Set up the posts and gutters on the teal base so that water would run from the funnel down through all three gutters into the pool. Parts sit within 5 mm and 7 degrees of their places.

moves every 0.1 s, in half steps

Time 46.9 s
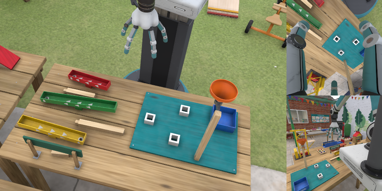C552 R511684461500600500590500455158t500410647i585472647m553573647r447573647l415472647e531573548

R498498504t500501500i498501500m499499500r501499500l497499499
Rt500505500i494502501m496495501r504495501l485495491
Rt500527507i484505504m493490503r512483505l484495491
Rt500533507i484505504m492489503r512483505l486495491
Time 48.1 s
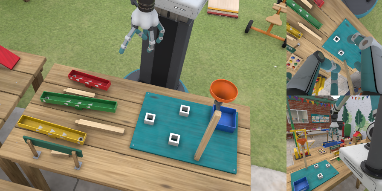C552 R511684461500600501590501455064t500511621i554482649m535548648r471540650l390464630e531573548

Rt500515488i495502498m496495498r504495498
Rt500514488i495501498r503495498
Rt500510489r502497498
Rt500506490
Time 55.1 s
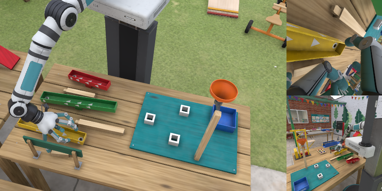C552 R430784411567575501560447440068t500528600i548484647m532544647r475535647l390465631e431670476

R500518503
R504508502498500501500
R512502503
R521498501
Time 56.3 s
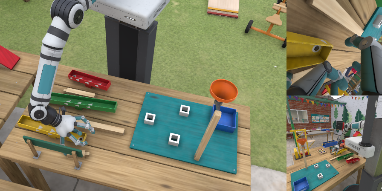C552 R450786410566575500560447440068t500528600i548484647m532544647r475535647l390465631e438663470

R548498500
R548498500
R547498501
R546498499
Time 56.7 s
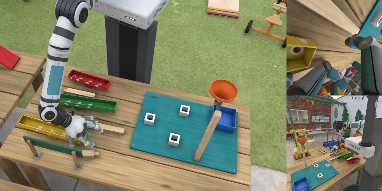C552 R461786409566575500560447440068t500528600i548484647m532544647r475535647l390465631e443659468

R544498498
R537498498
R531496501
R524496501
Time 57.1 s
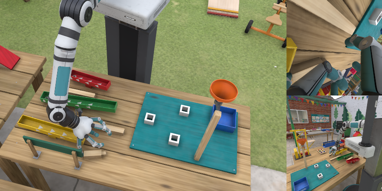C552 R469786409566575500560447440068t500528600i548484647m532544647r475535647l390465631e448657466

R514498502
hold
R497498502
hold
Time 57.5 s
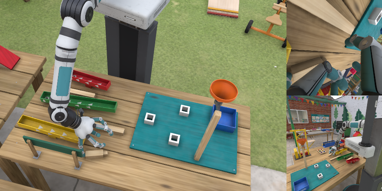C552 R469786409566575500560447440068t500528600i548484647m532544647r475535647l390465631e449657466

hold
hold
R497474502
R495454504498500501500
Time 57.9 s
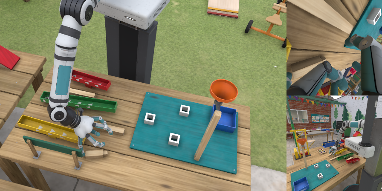C552 R469783409566575500560447440068t500528600i548484647m532544647r475535647l390465631e448655466

R497456515492494512500
R501476533485486522500
R501496546481476533500
R497510554480470539500
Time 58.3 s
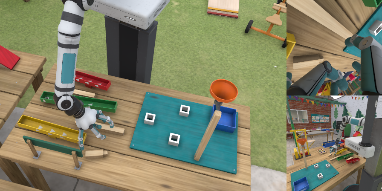C552 R468780416551586498576454455068t500528600i548484647m532544647r475535647l390465631e451640467

R492510557480468539500
R491506559482468538500
R492504557487474531500
R498508552490480523500
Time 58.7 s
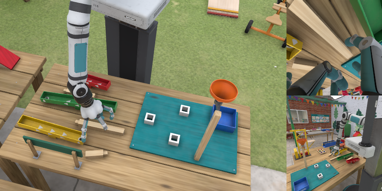C552 R466782427529595495593470477068t500528600i548484647m532544647r475535647l390465631e457629468

R501518533496488514500
R501526517
R499518506
hold
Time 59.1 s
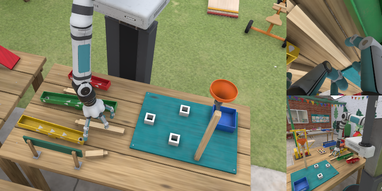C552 R466786430526597495595474481068t500528600i548484647m532544647r475535647l390465631e458630468

hold
hold
Ri487505500r493510500l512504510
Rl517505512
Ri487505499l518505511
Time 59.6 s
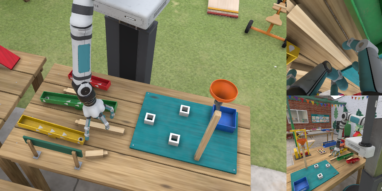C552 R466786430526597495595474481074t500528600i538488647m532544647r470542647l402468640e459630467

Rr497504500l519506510
Rl519506508
Rl519506507
Ri499500500l520507505
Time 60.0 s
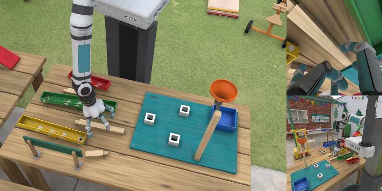C552 R466786430526597495595474481076t500528600i533489646m532544647r468545647l424475649e459630467

Rl520507504
Rl520507502
Rl520506501
Rt500500499l520506499
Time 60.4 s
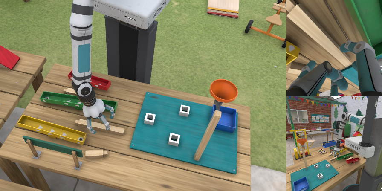C552 R466786430526597495595474481076t500528600i533489646m532544647r468545647l448483652e459630467

Rl516505498
Rl512504497
Rt500500501l508503497
Rt500500501l507502497
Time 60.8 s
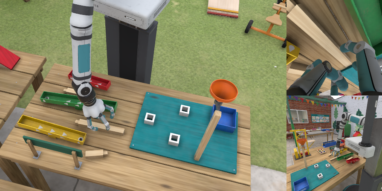C552 R466786430526597495595474481076t500528600i533489646m532544647r468545647l463488649e459630467

hold
hold
R500516503l501501499
R500534503498498501500
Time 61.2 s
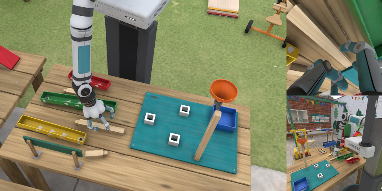C552 R466788430526597495595474481076t500528600i533489646m532544647r468545647l467489647e458631467

R500544503
R498540501
R498532504
R500520503
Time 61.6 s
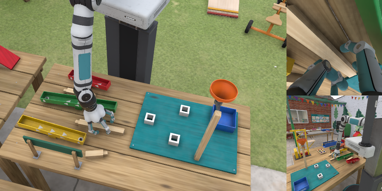C552 R466797430525597495595474482076t500528600i533489646m532544647r468545647l467490647e458639465

R500510503
hold
hold
hold
Ri492503501m493490500r507490500l509503501
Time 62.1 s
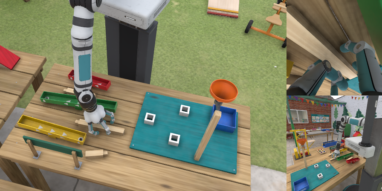C552 R466798430525597495595474482076t500528600i533489646m532544647r468544647l467490647e458640465

Rm495493503r505493503l508502501
Ri492503501m495493503r505493503l508502501
Ri492502501m495493503r505493503l509503501
Ri491503500m495493502r505493502l509503500
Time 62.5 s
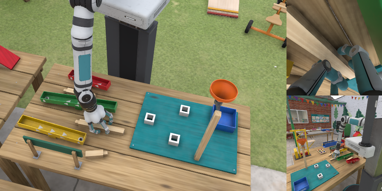C552 R466798430525597495595474482060t500528600i523493648m525535650r475535650l477493649e458640465

Ri489503498m494492501r506491501l511504498
Ri488504496m493490499r507490499l513504495
Ri486504495m492489498r508489498l514504494
Rm492489498r509489498
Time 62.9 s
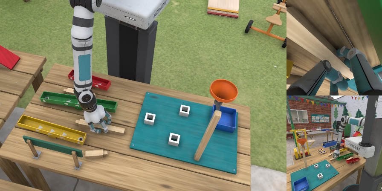C552 R466798430525597495595474482046t500528600i519495649m520525650r480526651l480495649e458640465

Ri487502495m491490498r510489497
Rm489491497r511491496
Rm488492496r510494497l514502494
R500494503m488494496r510496497
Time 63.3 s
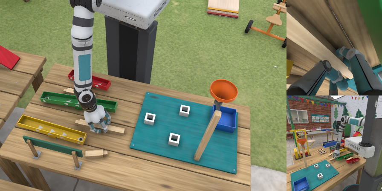C552 R466798430525597495595474482042t500528600i519494649m519522651r480522651l480494649e458640465

R500474500499502498500
R502450493500506497500
R515436468507518489500
R531432439513534482500
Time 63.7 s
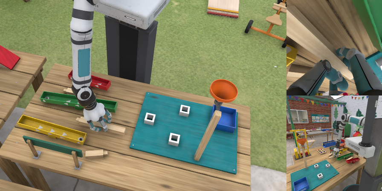C552 R469788425530595495591470472042t500528600i519494649m519522651r480522651l480494649e459634466

R543438435520544477500
R551446449526550474500
R557456469530552476500
R562462484532550477500
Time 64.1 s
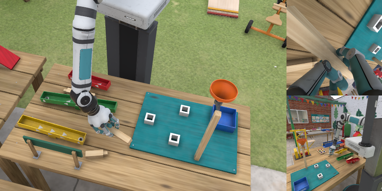C552 R481777416544590500569466436042t500528600i519494649m519522651r480522651l480494649e462632466

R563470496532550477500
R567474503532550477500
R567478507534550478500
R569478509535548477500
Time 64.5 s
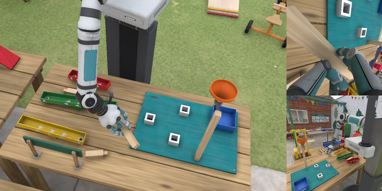C552 R496772416559581502535478409042t500528600i519494649m519522651r480522651l480494649e466633465

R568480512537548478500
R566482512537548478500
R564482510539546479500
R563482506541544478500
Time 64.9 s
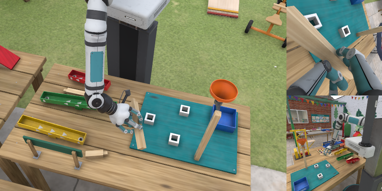C552 R511768417571570502499503400041t500528600i519494649m519521651r480522651l480494649e470633464

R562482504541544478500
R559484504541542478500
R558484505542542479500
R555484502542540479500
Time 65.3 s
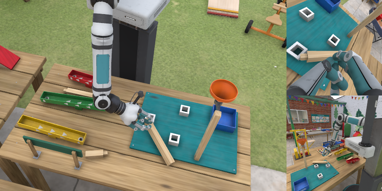C552 R524765418581559498471536411029t500528600i508497644m508516647r490519648l493497644e474635464

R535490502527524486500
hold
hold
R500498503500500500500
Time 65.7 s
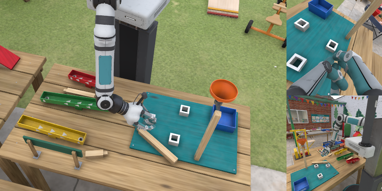C552 R527764417583556497467544416029t500528600i508497644m508516647r490519648l493497644e476637463

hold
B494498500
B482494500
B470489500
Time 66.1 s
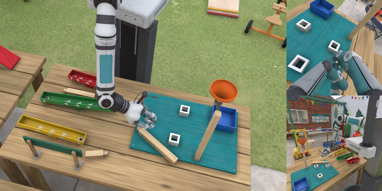C552 R528764422583556497467545417029t500528600i508497644m508516647r490519648l493497644e477636466

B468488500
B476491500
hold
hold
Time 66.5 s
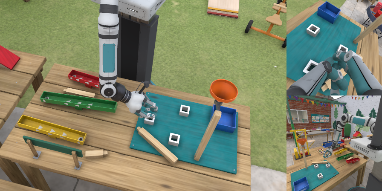C552 R529764432583556497467544416029t500528600i508497644m508516647r490519648l493497644e478637477

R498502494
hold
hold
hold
